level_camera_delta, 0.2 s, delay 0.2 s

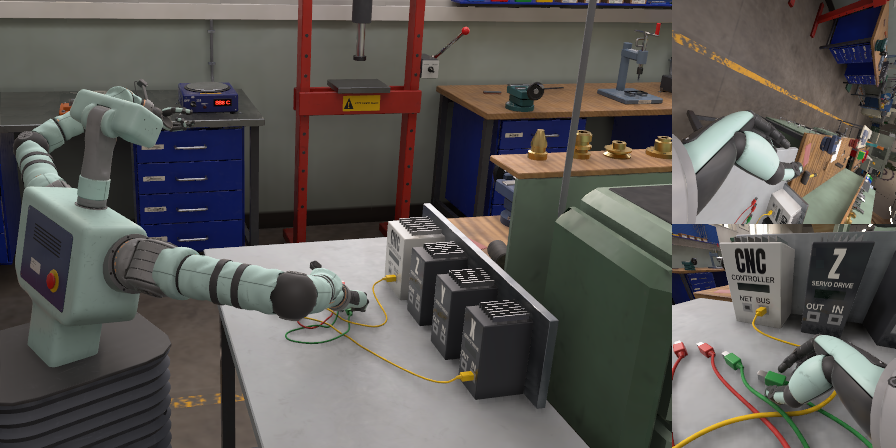R 69 897 1761, -14 74 66, 98 0 20, 13, tips 13 21 105, 13 58 105, 5 37 63. L -406 573 2317, 99 -17 -1, -16 -90 -41, 13, tips 13 -21 104, 13 -58 105, 5 -36 62. Base. Camera 914, 1 36 93, 100 -4 0

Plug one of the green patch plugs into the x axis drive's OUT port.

R499505501500500500501t500500500i500500500m500501500 L499499499500500500499t500500500i500500500m500500500 B500500500
